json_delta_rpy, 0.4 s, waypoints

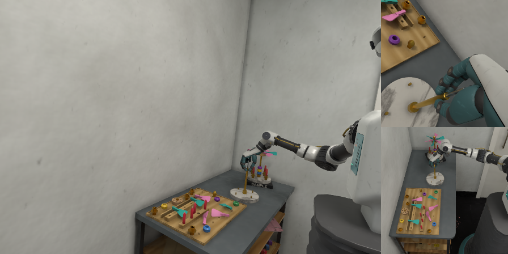R 471 -562 173, -1 0 -100, 97 25 -1, 7, tips 15 36 123, 23 56 124, 6 60 125, -10 43 56, -22 42 51. Base. Camera 205 742 545, 46 -88 -12, -88 -47 9

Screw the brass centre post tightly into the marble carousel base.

{"arm": {"position": {"x": 1.3, "y": -1.2, "z": 0.0}, "rotation": {"roll": 0.2, "pitch": -0.5, "yaw": 29.1}, "grip": 0.02, "thumb": {"thumb_x": 0.6, "thumb_y": 7.1, "thumb_z": -1.9}, "index": {"index_x": 0.1, "index_y": -0.6, "index_z": -0.2}, "middle": {"middle_x": 0.0, "middle_y": -3.9, "middle_z": -1.6}, "ring": {"ring_x": 0.1, "ring_y": -1.9, "ring_z": 8.0}, "little": {"little_x": 1.0, "little_y": -2.4, "little_z": 6.5}}, "base": {"forward": -0.1, "left": 0.0, "turn_left": -0.1}}
